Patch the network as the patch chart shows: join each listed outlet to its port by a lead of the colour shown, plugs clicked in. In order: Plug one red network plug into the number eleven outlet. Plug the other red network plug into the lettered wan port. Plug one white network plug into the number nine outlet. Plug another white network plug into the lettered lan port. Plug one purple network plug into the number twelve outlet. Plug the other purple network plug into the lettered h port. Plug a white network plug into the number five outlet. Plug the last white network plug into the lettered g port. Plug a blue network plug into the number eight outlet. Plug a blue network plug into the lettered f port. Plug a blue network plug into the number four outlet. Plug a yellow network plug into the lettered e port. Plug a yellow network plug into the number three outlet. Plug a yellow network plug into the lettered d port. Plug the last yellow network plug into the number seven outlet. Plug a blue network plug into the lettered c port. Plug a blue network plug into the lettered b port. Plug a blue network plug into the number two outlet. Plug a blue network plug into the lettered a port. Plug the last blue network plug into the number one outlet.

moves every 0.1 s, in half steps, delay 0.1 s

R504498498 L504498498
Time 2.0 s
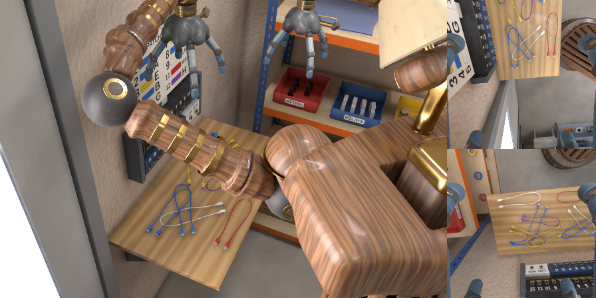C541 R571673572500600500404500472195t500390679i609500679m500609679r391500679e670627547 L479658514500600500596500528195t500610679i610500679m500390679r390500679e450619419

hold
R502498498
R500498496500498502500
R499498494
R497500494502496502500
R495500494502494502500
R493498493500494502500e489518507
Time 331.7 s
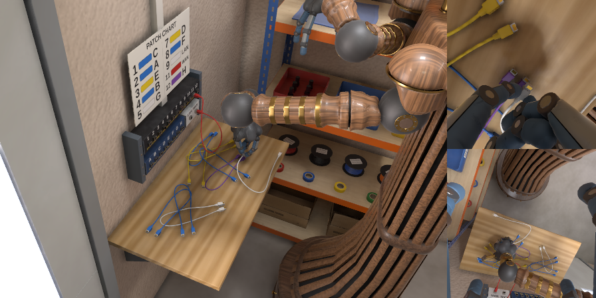C541 R595664586513597479429495430195t500390679i609500679m500609679r391500679e594620500 L537800588501600501564498577000t500479646i514501682m500525604r486502682e521678498

L504510500
L504506500
hold
hold
L502500502
L500502504
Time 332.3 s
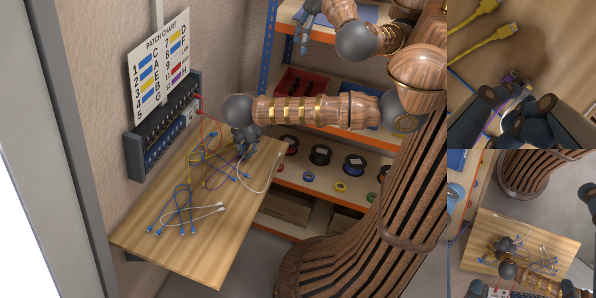C541 R595664586513597479429495430195t500390679i609500679m500609679r391500679e594620499 L537802588501600501564499577000t500479646i514501682m500524605r486502682e522679498

L500504504
L502506502
L502506500
hold
hold
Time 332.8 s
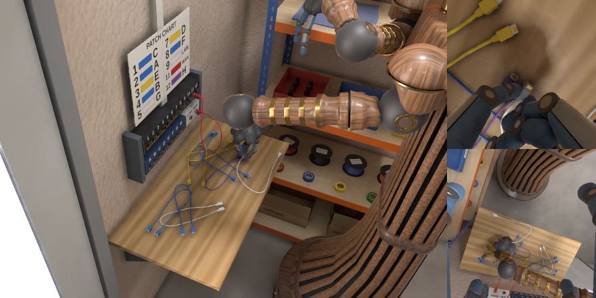C541 R595664586513597479429495430195t500390679i609500679m500609679r391500679e594620499 L537804588501600501564499577000t500479647i514501682m500525604r486503682e522680499

hold
hold
Lt500495493i508499501r492496501
Lr492494501
Li508498501r492492501
Lt500495494i508499500r492497500
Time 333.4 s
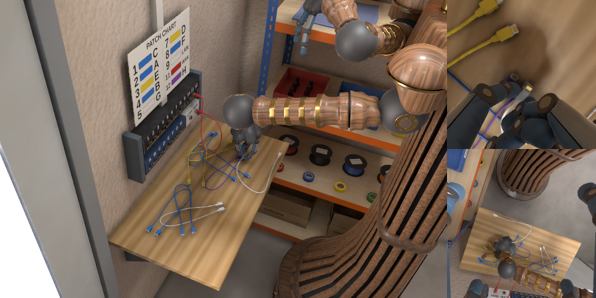C541 R595664586513597479429495430195t500390679i609500679m500609679r391500679e594620500 L537804588501600501564499577000t500479645i518500682m500524605r483499682e522680499

Lt500495495i500500498r499502499
Lt500495495i495501497r503504497
Lt500495495r505503497
Lt500495496r504502498
Lt500495496
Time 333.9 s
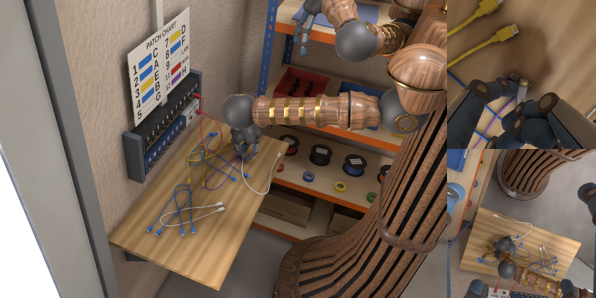C541 R595664586513597479429495430195t500390679i609500679m500609679r391500679e594620500 L537804588501600501564499577000t500479647i520500680m500525604r479499680e522680499

hold
L502500500
Lt500495492
hold
Lt500495492
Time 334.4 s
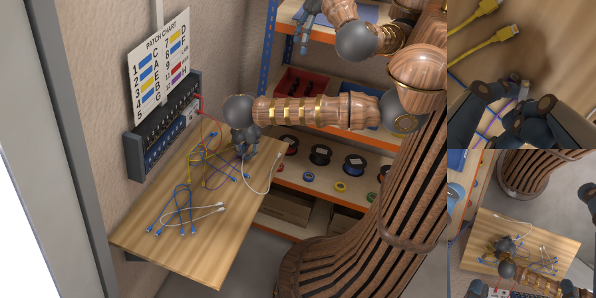C541 R595664586513597479429495430195t500390679i609500679m500609679r391500679e594620500 L537804588501600501564499577000t500479648i518500679m500524605r482500679e522680499

L502498500502500500500t500495493
L502498500506498497500
L502500500510492495500t500495494
L502500498513488493500t500495495
L502502496517484492500
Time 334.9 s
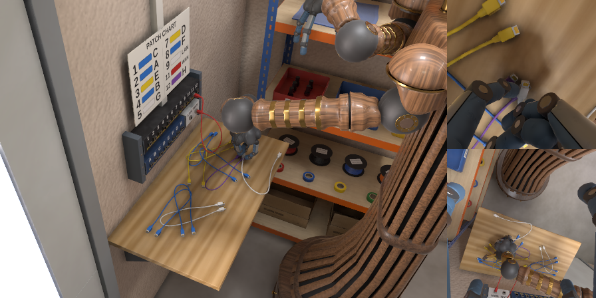C541 R595664586513597479429495430195t500390679i609500679m500609679r391500679e594620500 L537804588503600507561493579000t500479647i518500679m500524604r482500679e522681496

L502502496521484492500t500495496
L502502498521484490500t500495495
L502502498521482490500t500495492
L502502498521482490500t500495492
L502502498521484490500t500495492
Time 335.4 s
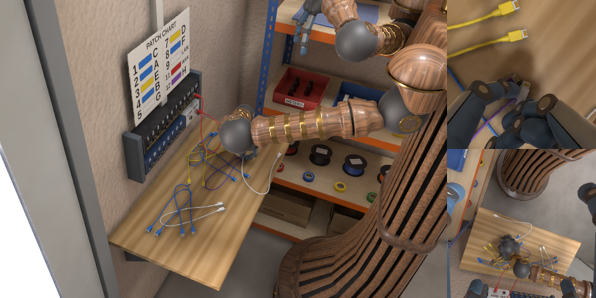C541 R595664586513597479429495430195t500390679i609500679m500609679r391500679e594620500 L537805588509596526546472585000t500479647i518500679m500524605r482500679e520687480

L502502498521484492500t500495493
L504502498521482492500t500495494
L504502498521482490500
L502504498521484490500t500495495
L502504500519484492500t500495496
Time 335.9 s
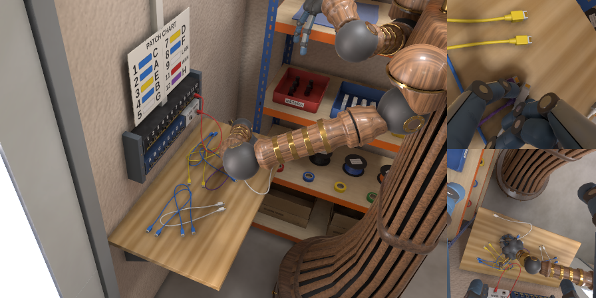C541 R595664586513597479429495430195t500390679i609500679m500609679r391500679e594620500 L537805588511588547528452583000t500479647i517500679m500524604r482500679e524697463

L504504500519484492500
L504502498519484492500i501500500
L502502498517486492500t500495492i501500499
L502502500512490495500
L502502502506496497500t500495492i501499500
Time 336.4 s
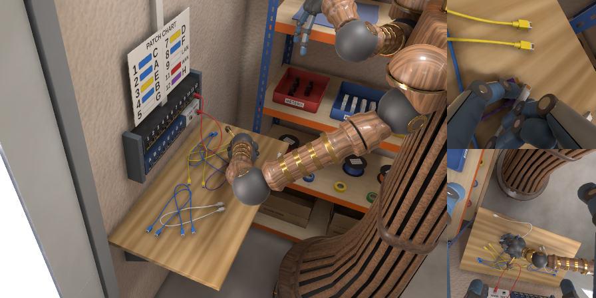C541 R595664586513597479429495430195t500390679i609500679m500609679r391500679e594620500 L537806588510577562513437576000t500479647i517500678m500524605r482500679e531708450

Li501499501
Li501499502
Li502499503
Lt500495495
Lt500495496i503499503
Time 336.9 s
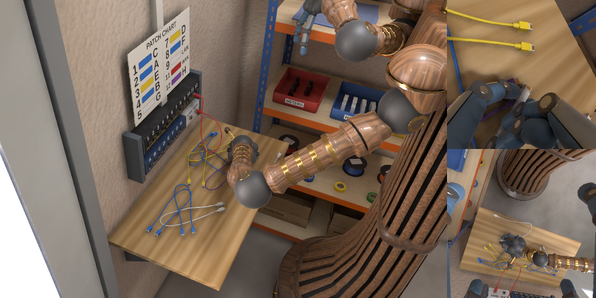C541 R595664586513597479429495430195t500390679i609500679m500609679r391500679e594620500 L537806588510576564511436576000t500479647i516500679m500525604r482500679e532710448

L504500502t500495496i500499501r508500499
Li492499499
Lt500495492r508500499
Lr508500499
Lt500495492i491499498
Li489499496r509499498
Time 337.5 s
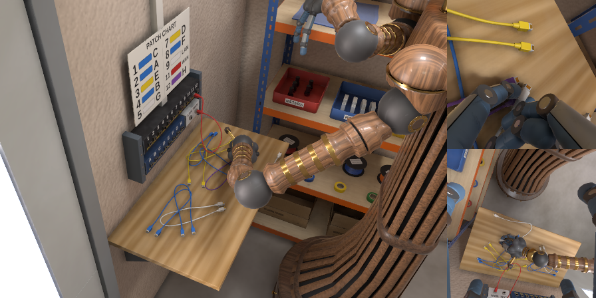C541 R595664586513597480429495430195t500390679i609500679m500609679r391500679e594620500 L537806588510576564511436576000t500479647i515500681m500524605r486500681e532710448

Li485499493r513498494
Li484499491r515498492
Lt500495495r512497493
hold
hold
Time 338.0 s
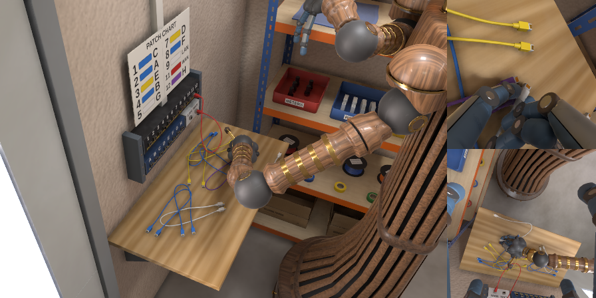C541 R595664586513597480429495430195t500390679i609500679m500609679r391500679e594620500 L537806588510576564511435576000t500479647i514500682m500525604r487500682e532710448

L504498502
L504494502
L504484502
L502472502
L502466502
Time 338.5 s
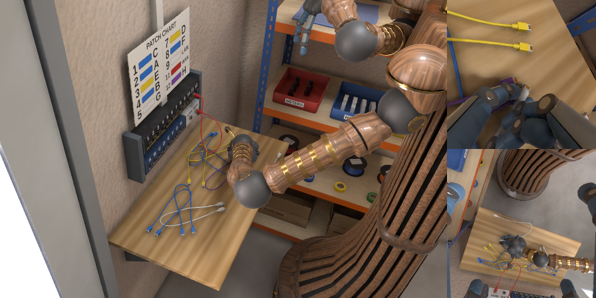C541 R594664586513597479429495430195t500390679i609500679m500609679r391500679e594620500 L537804588510576564511436576000t500479647i514499682m500524605r486498682e532709448

L504466502
L504472504
L502480502
hold
L502496502
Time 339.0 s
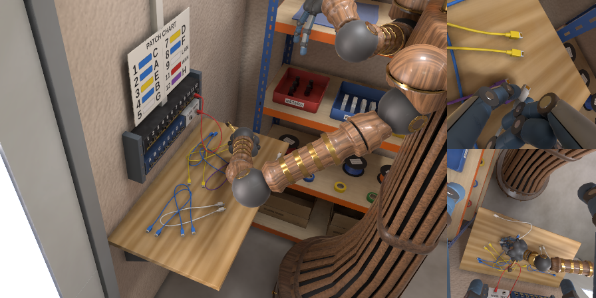C541 R595664586513597479429495430195t500390679i609500679m500609679r391500679e594620500 L537797588510577564511436576000t500479648i514499682m500524604r486498682e530706446

hold
hold
hold
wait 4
L514496499500498500500
L526494494498496500500
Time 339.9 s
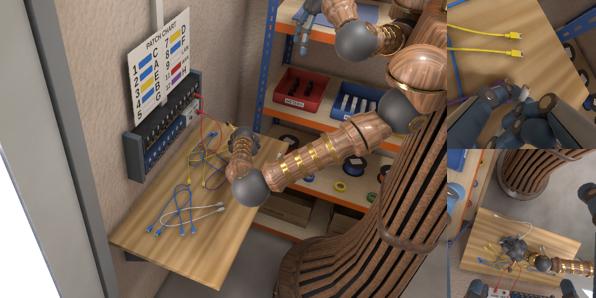C541 R595664586513597479429495430195t500390679i609500679m500609679r391500679e594620500 L537796588510577564511436576000t500479648i514499682m500524604r486498682e530706446

L535484489496492498500
L545472486493488495500
L551454481491482493500
L551436483487478493500
L543420488485474491500
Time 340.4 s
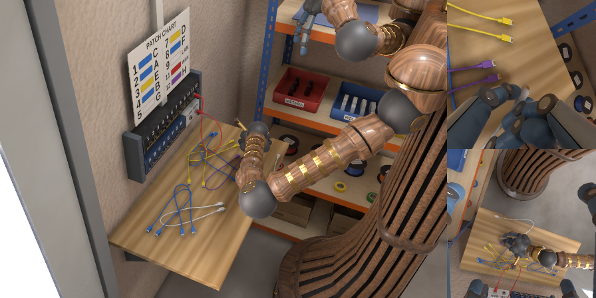C541 R595664586513597479429495430195t500390679i609500679m500609679r391500679e594620500 L548788584505580560499440580000t500479647i514499682m500524605r486498682e535712440

L533408491485470491500
L522404494485468493500
L510402495486468495500
L495404492488468495500
L481406492490466497500
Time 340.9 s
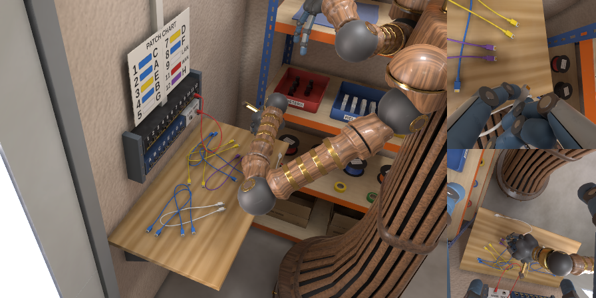C541 R595664586513597479429495430195t500390679i609500679m500609679r391500679e594620500 L553763581495586550471451582000t500479648i514499682m500524604r486498682e535712444

L467408493490466499500
L459408492490466501500
L457410492492464503500
L459412490492464505500
L463412485495466507500
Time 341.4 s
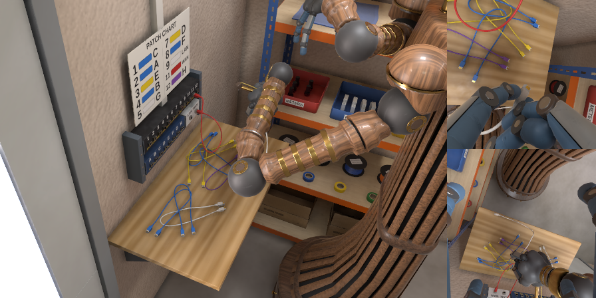C541 R594664586513597480429495430195t500390679i609500679m500609679r391500679e594620500 L541738577480590539445457571000t500479647i514499682m500524605r486498682e528703453

L466412481497466508500
L468416477499464510500
L471418472499466510500e475446516
L475420470501468512500e468416505
L477422470503468512500e472412502
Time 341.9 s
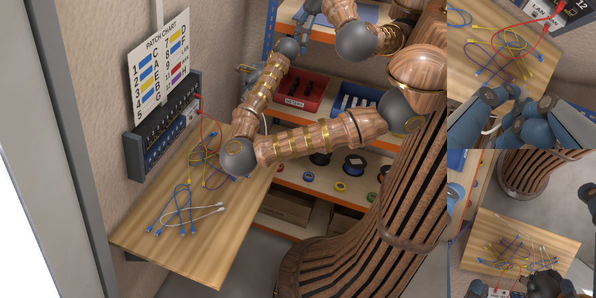C541 R595664586513597480429495430195t500390679i609500679m500609679r391500679e594620500 L532717570464588530429453552000t500479648i514499682m500524604r486498682e521690460

L477424470503468514500e474404498
L477428470505470514500e475372486
L477428470507470513500e482358481
L479428468507472513500e493388485
Re496504502 L481436470507478511500e498420482
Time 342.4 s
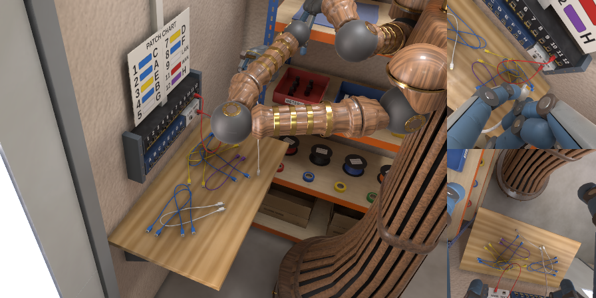C541 R594664586513597479429495430195t500390679i609500679m500609679r391500679e594620500 L524696561445581521424441527000t500479647i514499682m500524605r486498682e514659457

L480452474505482510500e502430474
L482476478503488508500e506436473
L489506485502492504500e508448477
L493538493500496502500e506458481
L498564500e503476494
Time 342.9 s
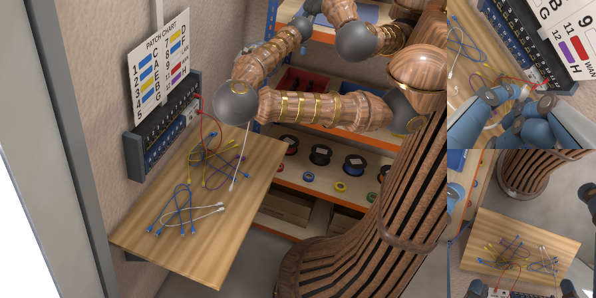C541 R595664586513597480429495430195t500390679i609500679m500609679r391500679e594620500 L517688553436575516426434511000t500479648i514499682m500524604r486498682e515639452

L497576512e496510504
L494578525e494536519
L487574537
L480568546
L474560550
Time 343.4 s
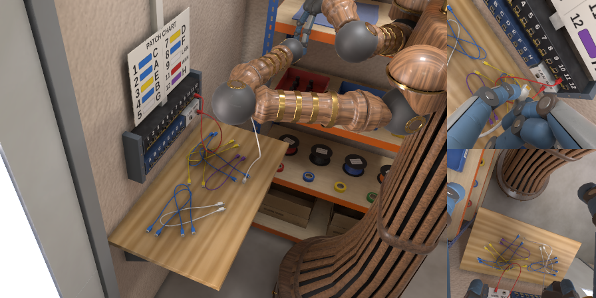C541 R594664586513597480429495430195t500390679i609500679m500609679r391500679e594620500 L514709559435575515426434512000t500479647i514499682m500524605r486498682e514642456

L468558551
L458554546
L449550541
L445542535
L443534531e501520510
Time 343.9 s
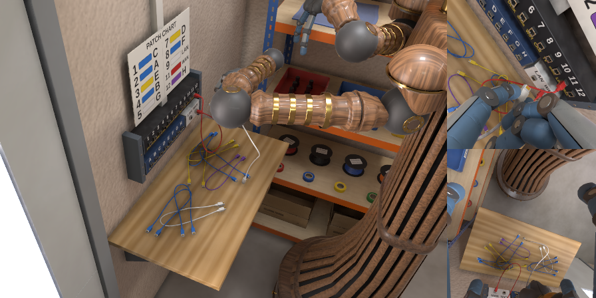C541 R595664586513597480429495430195t500390679i609500679m500609679r391500679e594620500 L502725571436575514426434512000t500479648i514499682m500524604r486498682e513652465

L444524527e501514506
L450516525e501510506
L460510520e501510506
L467502515e500506504
L477500512e500506504
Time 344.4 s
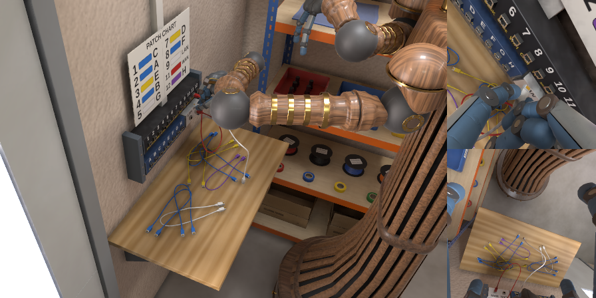C541 R595664586513597479429495430195t500390679i609500679m500609679r391500679e594620499 L488731577436575515426434512000t500479647i514499682m500524605r486498682e513655468

L485498509e500504504
Le500504500
L500498502
hold
hold
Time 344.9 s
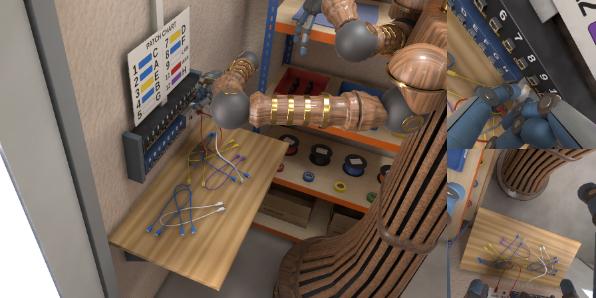C541 R595664586513597480429495430195t500390679i609500679m500609679r391500679e594620499 L484731579436575515426434512000t500479648i514499682m500524604r486498682e513656469

L504498502502500500500
hold
hold
hold
hold
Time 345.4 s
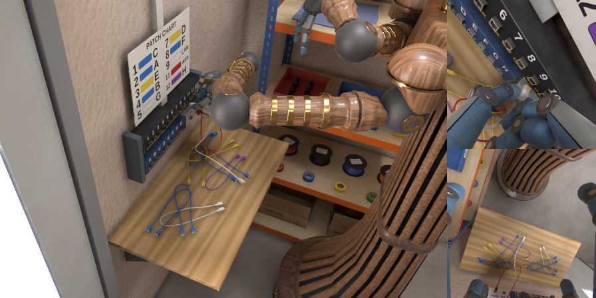C541 R595664586513597480429495430195t500390679i609500679m500609679r391500679e594620500 L484731579436575516426434511000t500479647i514499682m500524605r486498682e513656468

hold
hold
hold
hold
hold
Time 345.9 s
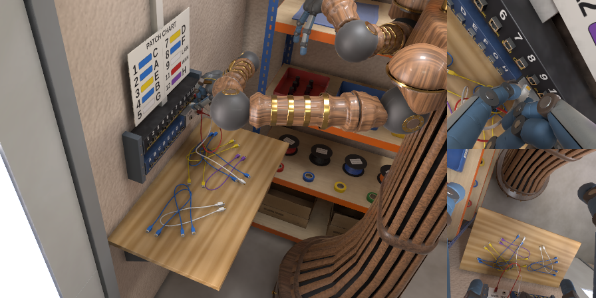C541 R595664586513597479429495430195t500390679i609500679m500609679r391500679e594620500 L484731579436575516426434511000t500479648i514499682m500524604r486498682e513656468

hold
hold
hold
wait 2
L502498502
L498500502500498500500
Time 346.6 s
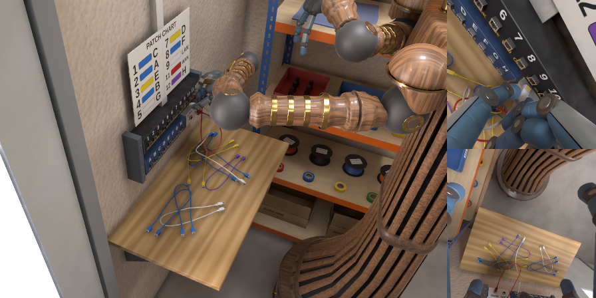C541 R595664586513597479429495430195t500390679i609500679m500609679r391500679e594620500 L484731579436575516426434511000t500479647i514499682m500524605r486498682e513656468

L494502505502494500500
L492502505504494500500
L492500505
hold
hold
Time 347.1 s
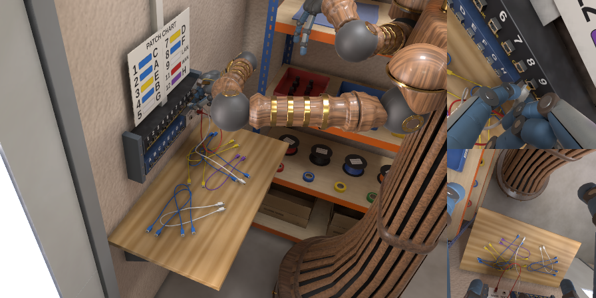C541 R594664586513597479429495430195t500390679i609500679m500609679r391500679e594620500 L482732580436575515425434508000t500479648i514499682m500524604r486498682e514658469

L504498502
L502498502500498500500
hold
L504498502500500500500
L502498502500502500500
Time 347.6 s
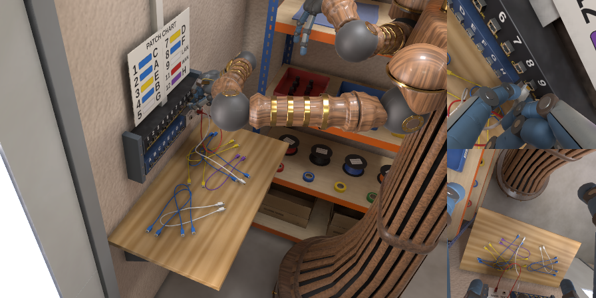C541 R595664586513597480429495430195t500390679i609500679m500609679r391500679e594620500 L482732580435575515425434507000t500479647i514499682m500524605r486498682e514658469

L500498502
L500498502500502500500
L500498504
L503498506
hold
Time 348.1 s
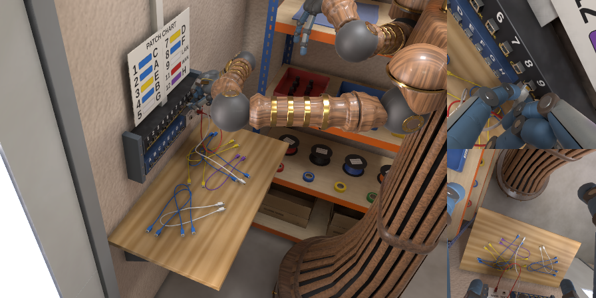C541 R595664586513597480429495430195t500390679i609500679m500609679r391500679e594620499 L481732580436575516425434508000t500479648i514498682m500524605r486497682e514658468

L503500508
hold
L502498504500506502500
L498498502500512502500
L496498498500516500500
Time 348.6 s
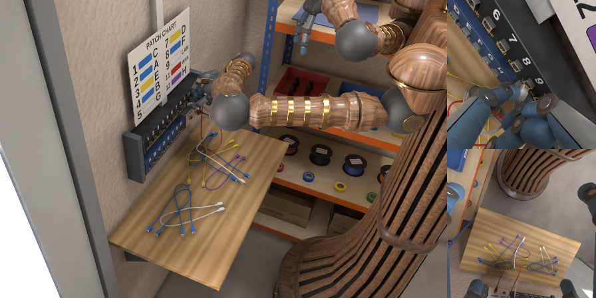C541 R595664586513597479429495430195t500390679i609500679m500609679r391500679e594620500 L481732581436575517426434511000t500479647i513497682m500524605r486498682e514658469

L492498495500522500500e501490464
Re494504505 L489498493500524500500e500488458
L490500495502522500500e501490464
L492502499502514500500e502500474
hold
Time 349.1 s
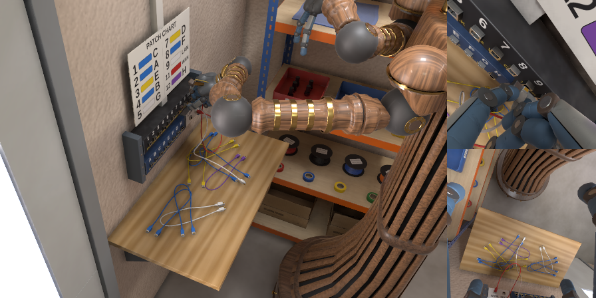C541 R595665586513597480429495430195t500390679i609500679m500609679r391500679e594621500 L480732579441575529429434524000t500479648i513496681m500524605r486495682e514655460

hold
hold
hold
L498496504
hold
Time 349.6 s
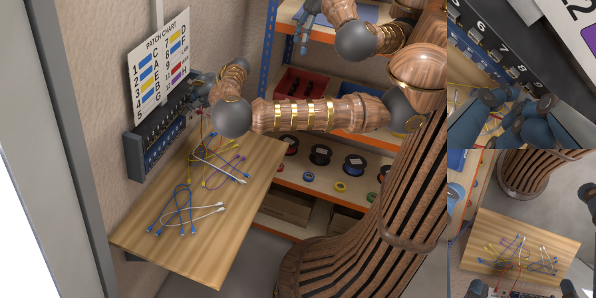C541 R595664586513597479429495430195t500390679i609500679m500609679r391500679e594620500 L480732580441575530429434525000t500479647i513495681m500524605r485495682e514655458

hold
hold
hold
hold
hold
hold
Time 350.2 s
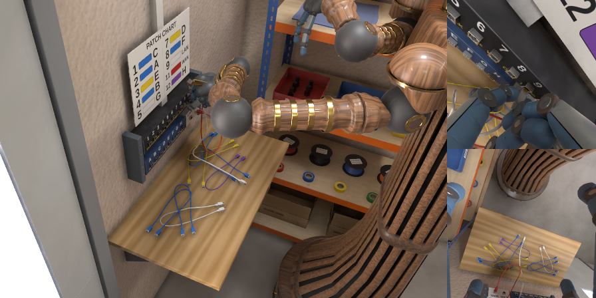C541 R595664586513597480429495430195t500390679i609500679m500609679r391500679e594620500 L479732580441575530429434525000t500479647i513494681m500524605r485495682e514654458

hold
hold
hold
hold
hold
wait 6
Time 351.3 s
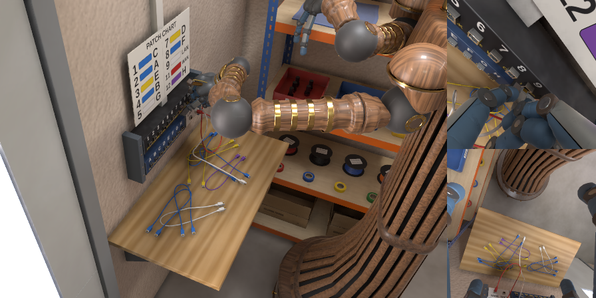C541 R595664586513597480429495430195t500390679i609500679m500609679r391500679e594620500 L479732580441575530429434525000t500479647i513494681m500524605r485496682e514654458

hold
hold
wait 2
L502498504
L504498502
L506500499
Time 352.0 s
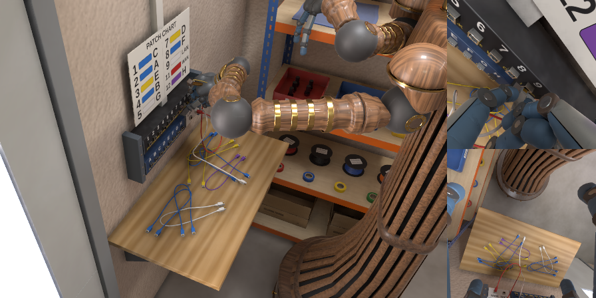C541 R595664586513597480429495430195t500390679i609500679m500609679r391500679e594620500 L480732580441575530429434525000t500479648i513494681m500524604r485497682e514654458

L510500499
L512498499500494502500
L512498501500488502500
L510498505500480500500
L509498507500474500500
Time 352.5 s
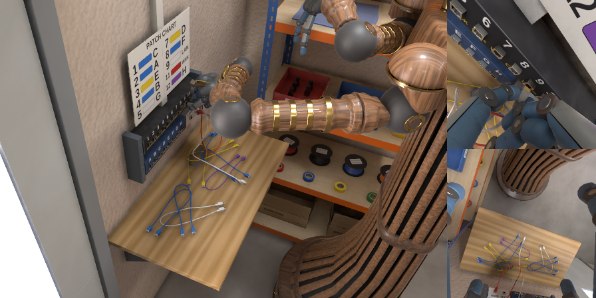C541 R594664586513597480429495430195t500390679i609500679m500609679r391500679e594620500 L481732579439574527428434521000t500479647i513497681m500524605r485499682e514656460

L507498509498476500500
L505498506498482500500
hold
hold
hold
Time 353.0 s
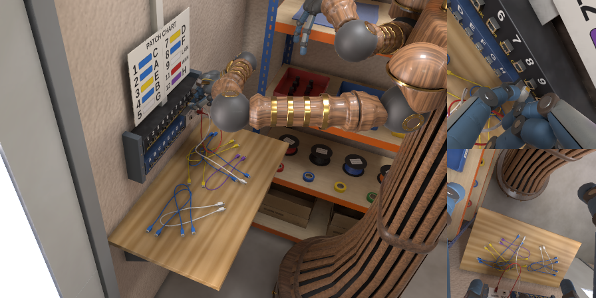C541 R595665586513597479429495430195t500390679i609500679m500609679r391500679e594620499 L482732580436575516425434509000t500479648i513497681m500524604r485499682e514658468

L504498502
hold
hold
L500498504496498500500
L500498504492498501500
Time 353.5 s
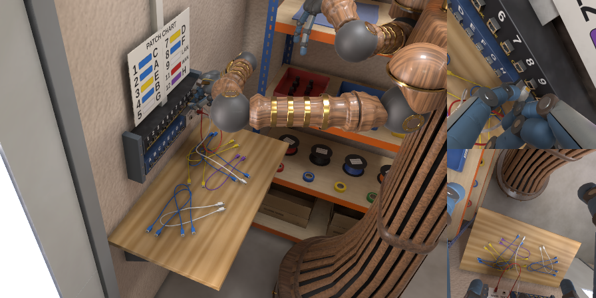C541 R595664586513597479429495430195t500390679i609500679m500609679r391500679e594620500 L482732580436575516425434509000t500479647i513497681m500524605r485499682e514658468

L500498504490498501500
L500498504492498501500
hold
hold
L502498500
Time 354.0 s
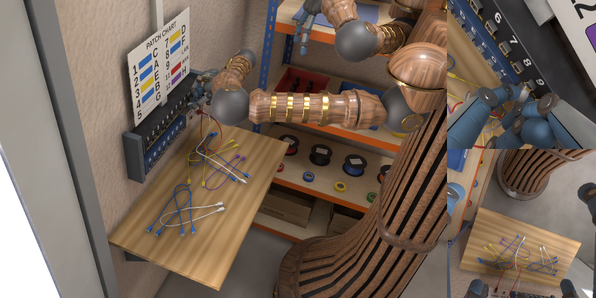C541 R595664586513597479429495430195t500390679i609500679m500609679r391500679e594620499 L481732581435575510425434512000t500479648i513497681m500524604r485499682e514656473

hold
hold
L500498502500502500500
L498498500
L498498500500502500500
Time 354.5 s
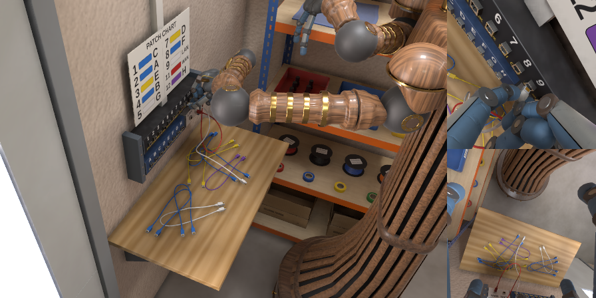C541 R595664586513597480429495430195t500390679i609500679m500609679r391500679e594620499 L481732580435575511425434512000t500479647i513497681m500524605r485499682e514656472

hold
L500498504
L503500506
L503500508
hold
